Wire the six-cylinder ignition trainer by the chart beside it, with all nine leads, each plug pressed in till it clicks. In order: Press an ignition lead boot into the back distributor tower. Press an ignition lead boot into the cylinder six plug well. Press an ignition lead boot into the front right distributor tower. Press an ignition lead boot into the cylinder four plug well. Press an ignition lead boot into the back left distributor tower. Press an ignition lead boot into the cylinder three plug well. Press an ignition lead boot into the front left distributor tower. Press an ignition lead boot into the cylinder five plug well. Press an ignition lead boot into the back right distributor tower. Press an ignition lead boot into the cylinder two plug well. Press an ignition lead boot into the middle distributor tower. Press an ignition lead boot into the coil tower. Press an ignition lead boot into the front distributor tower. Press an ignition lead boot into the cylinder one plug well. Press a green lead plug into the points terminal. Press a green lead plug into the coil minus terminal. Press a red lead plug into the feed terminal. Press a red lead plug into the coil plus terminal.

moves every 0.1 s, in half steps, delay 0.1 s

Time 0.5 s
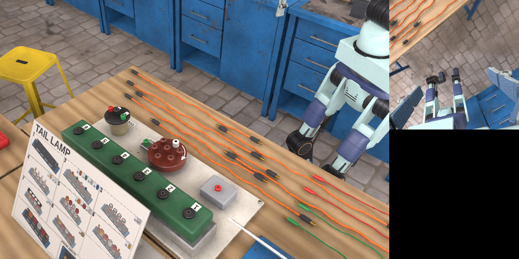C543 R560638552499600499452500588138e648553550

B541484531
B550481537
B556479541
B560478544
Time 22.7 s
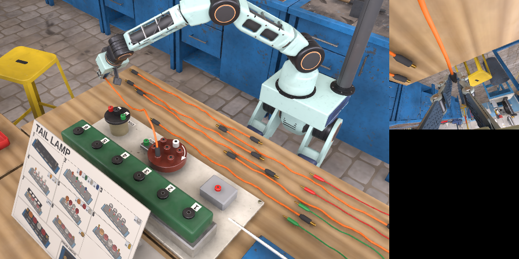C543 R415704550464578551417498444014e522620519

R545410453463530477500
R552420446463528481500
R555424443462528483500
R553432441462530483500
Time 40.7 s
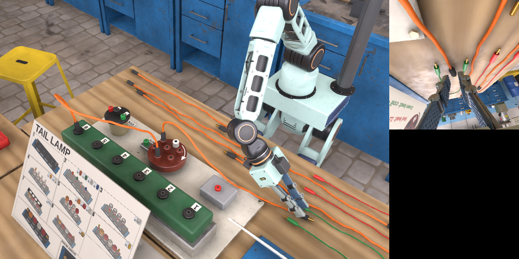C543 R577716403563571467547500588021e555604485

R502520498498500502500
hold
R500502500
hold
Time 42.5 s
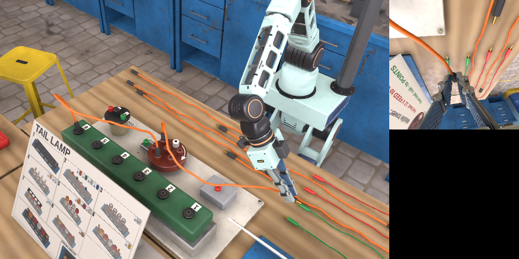C543 R562697405543587477546501589014e567595490

R389452519520498536500
R387458520520498536500
R385460520520500538500
R385462520520500538500
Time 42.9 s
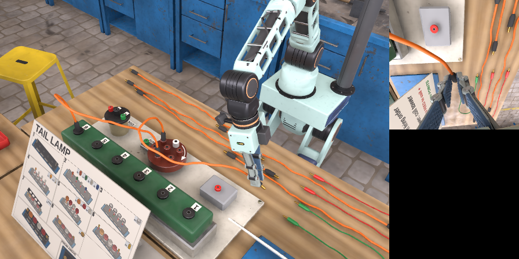C543 R538687409518598490545501589014e569595488

R387464520520500538500
R387468518518498536500
R385468520518498538500
R382470521520500538500
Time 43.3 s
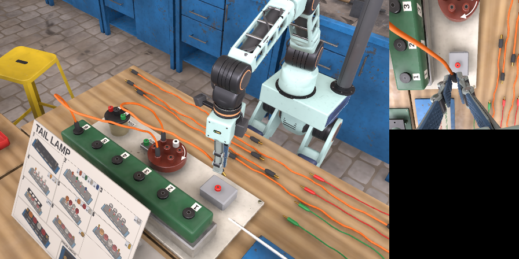C543 R516680413495600501544501590014e569598484

R380472521520500538500
R380476521520500538500
R384482522518498538500
R382486521517498540500
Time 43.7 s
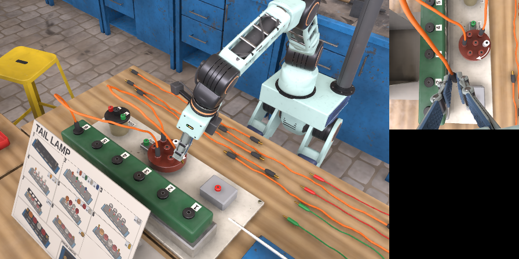C543 R488674418466593516544500590014e565606476

R378492523517498540500
R376504522520498538500
R378520525520498538500
R398536524515498531500e477542480
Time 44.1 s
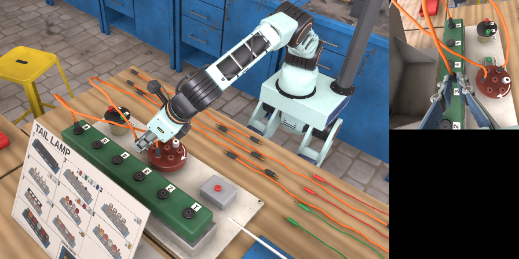C543 R462674423442577528544500590014e560616469

R429544522507498519500
R461536513
R485518505
hold
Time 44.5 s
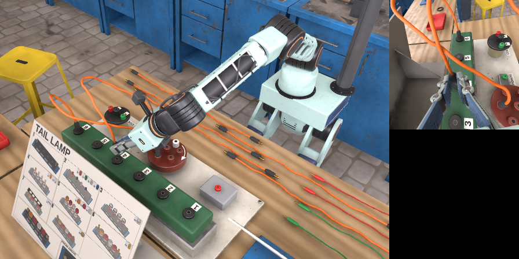C543 R452681426436571530543501590014e557620467

hold
hold
R500514502502500500500
R500522502
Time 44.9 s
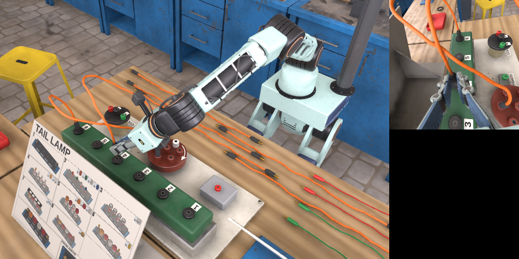C543 R452682426436571530543501590014e557620467

R500520500502500500500
R500510500
R500512500
R500516500
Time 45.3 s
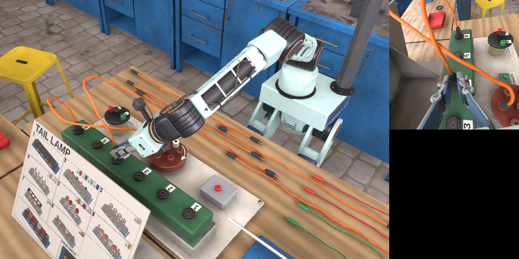C543 R452686426436570530543500590014e557621466

R500512500
hold
hold
R500516500
R500528500
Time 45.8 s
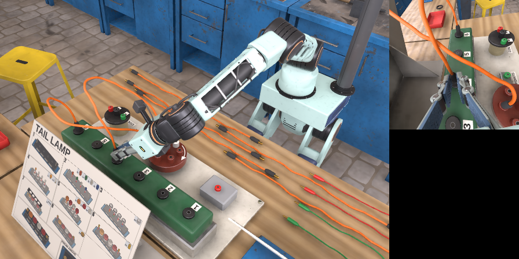C543 R452687426435570530543500590014e557622466

R500532500
R500530500
R500528500
hold
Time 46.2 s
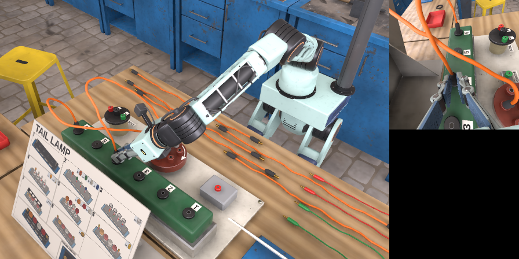C543 R452689426435569530543501590014e557623465

R500510500
R500498500
R500496500
hold
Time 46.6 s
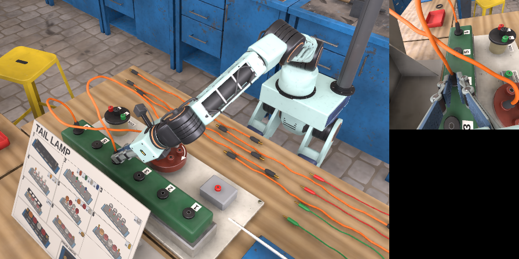C543 R452689426436570531543500590014e557623466

hold
hold
R502496500500500500515
R502496500500500500507
hold
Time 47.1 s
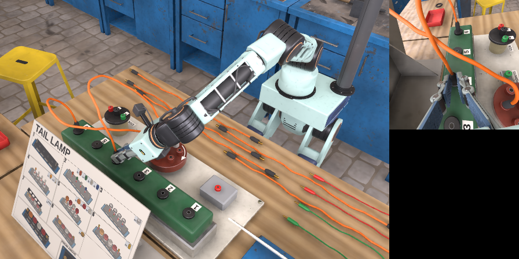C543 R452689426436570530543500590016e557622466

hold
R509492496
R524474488
R548462484509492497500
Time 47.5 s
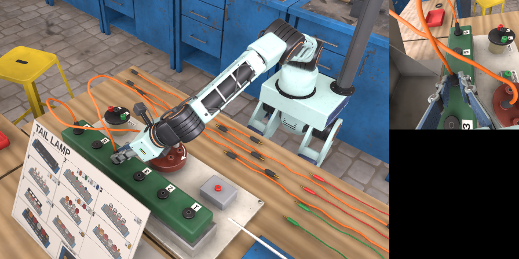C543 R453687425436570531543500590021e559621466

R569460490522480490500
R582470498532468481500
R584482509538462478500
R581494515545458478500
